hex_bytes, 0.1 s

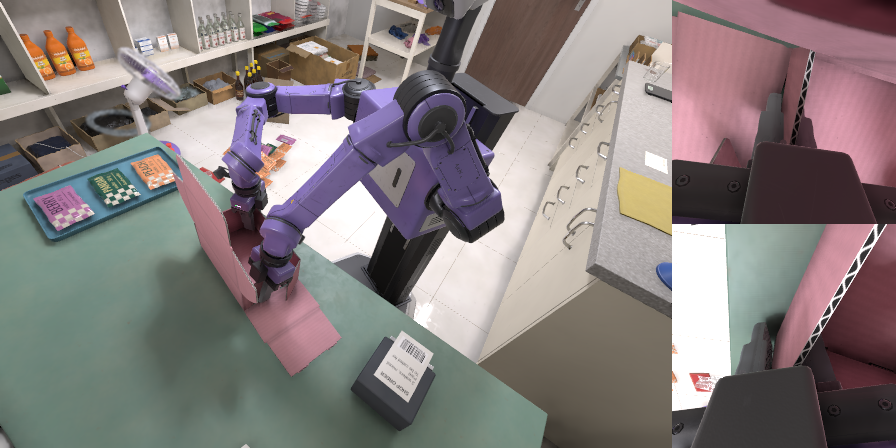R -142 680 588, 3 100 2, -31 3 -95, 26. L -81 683 368, -20 96 -20, -71 -1 70, 7. Base. Camera 1502, 10 74 66, 99 -14 0

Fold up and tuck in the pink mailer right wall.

81980D7F58087FA810BCF800800800800800800FFF800800800
